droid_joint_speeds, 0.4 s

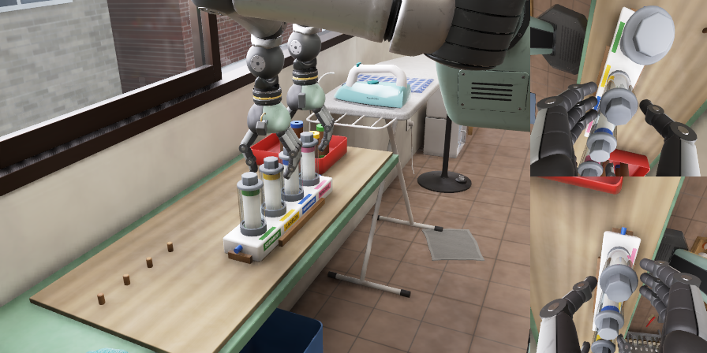R joints 114 25 -128 111 -57 11 -23, 487 -135 984, 0 1 -100, -97 -25 0, 63, tips 0 -41 145, 23 39 146, 0 40 147, -23 39 147. L joints 103 16 -112 102 -70 8 10, 489 45 984, 0 0 -100, 97 26 0, 62, tips 0 41 145, 23 -39 147, 0 -39 147, -23 -39 146. Torso joints 807. Base. Camera -44 979 1424, 47 -79 -39, -87 -49 -6

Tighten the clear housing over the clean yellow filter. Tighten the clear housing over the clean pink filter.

[-0.01, 0.00, 0.02, 0.01, -0.02, -0.02, -2.07, 0.50, 0.000, 0.000, 0.000, 0.000, 0.000, 0.000, 0.000, 0.000, 0.000, 0.000, 0.000, 0.000, -0.03, 0.03, 0.05, 0.01, -0.05, -0.02, 2.07, 0.51, 0.000, 0.000, 0.000, 0.000, 0.000, 0.000, 0.000, 0.000, 0.000, 0.000, 0.000, 0.000, -0.001, 0.000, 0.000, 0.000]
